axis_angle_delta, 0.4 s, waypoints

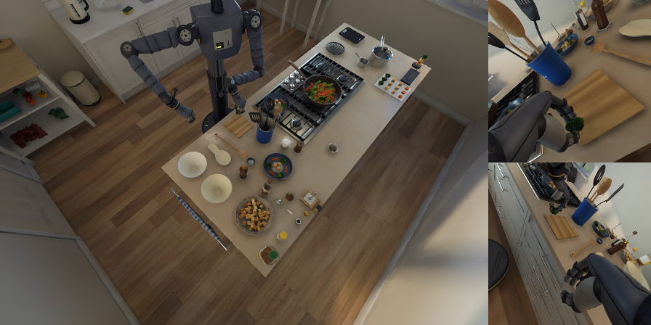R 370 -366 1029, 0 0 -100, 57 82 0, 16, tips 15 31 124, 21 62 125, 4 63 125, -13 63 122, -27 65 109. L 403 -6 985, 0 0 -100, -92 -39 0, 22, tips 15 -26 125, 24 -62 125, 6 -64 126, -10 -41 60, -21 -40 55. Base. Camera 1322 -398 2210, -38 19 -91, 39 92 3

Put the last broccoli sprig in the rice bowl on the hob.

right position: 0.0 0.0 0.0; rotation: 0.31 -0.64 0.70 0.1; gripper: 1.6; thumb: 0.0 0.1 0.0; index: 0.0 0.0 0.0; middle: 0.0 0.0 0.0; ring: 0.0 0.0 0.0; little: 0.0 0.0 0.0
left position: -0.5 6.7 4.2; rotation: -0.01 -0.01 1.00 9.4; gripper: 0.7; thumb: 0.1 -0.7 -0.2; index: -0.1 0.3 -0.1; middle: 0.0 0.3 -0.1; ring: 0.0 0.0 0.0; little: 0.0 0.0 0.0
base: 0.0 0.0 0.0
